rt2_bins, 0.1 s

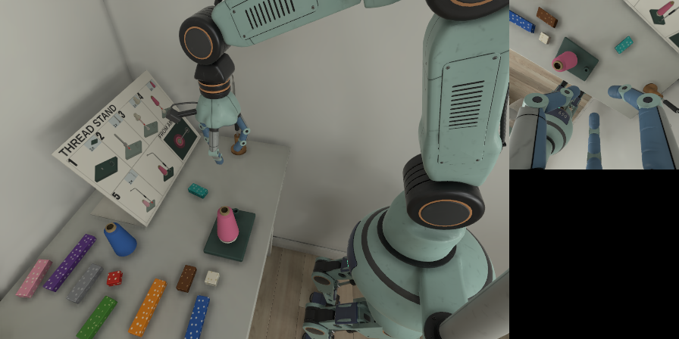R 430 21 255, -1 2 -100, 16 -99 -2, 49, tips 0 -33 146, 28 16 146, -28 17 147. Base. Camera 209 419 668, 23 -64 -73, -94 -33 -1

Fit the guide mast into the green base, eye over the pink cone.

0 133 113 136 128 127 157 167 128 128 128 128 128 128 128 128 128 128 128 128
